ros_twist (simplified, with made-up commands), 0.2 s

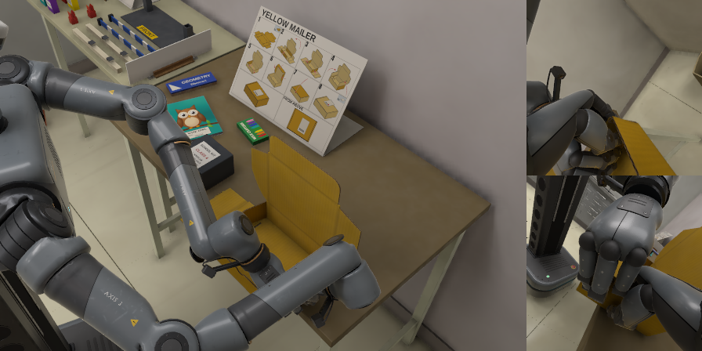R 541 -331 844, -1 8 -100, -27 96 8, 3, tips 17 40 121, 25 59 124, 6 61 123, -14 63 120. L 494 -344 867, 37 8 -93, -22 97 -1, 5, tips 17 -34 124, 24 -56 125, 6 -55 125, -13 -41 64. Base. Camera 231 -826 1833, 28 64 -72, 92 -40 0

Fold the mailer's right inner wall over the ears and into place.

right_twist: {linear: {x: 0.000, y: 0.000, z: 0.000}, angular: {x: -0.09, y: -0.03, z: 0.00}}
right_gripper: {position: 0.000}
right_thumb: {thumb_x: -0.012, thumb_y: -0.056, thumb_z: 0.032}
right_index: {index_x: 0.002, index_y: 0.044, index_z: 0.024}
right_middle: {middle_x: 0.000, middle_y: 0.016, middle_z: 0.007}
right_ring: {ring_x: 0.001, ring_y: -0.001, ring_z: 0.004}
left_twist: {linear: {x: 0.000, y: 0.000, z: 0.000}, angular: {x: 0.00, y: 0.00, z: 0.00}}
left_gripper: {position: 0.000}
left_thumb: {thumb_x: 0.000, thumb_y: 0.000, thumb_z: 0.000}
left_index: {index_x: 0.000, index_y: 0.000, index_z: 0.000}
left_middle: {middle_x: 0.000, middle_y: 0.000, middle_z: 0.000}
left_ring: {ring_x: 0.000, ring_y: 0.000, ring_z: -0.013}
cmd_vel: {linear: {x: 0.000, y: 0.000}, angular: {z: 0.00}}
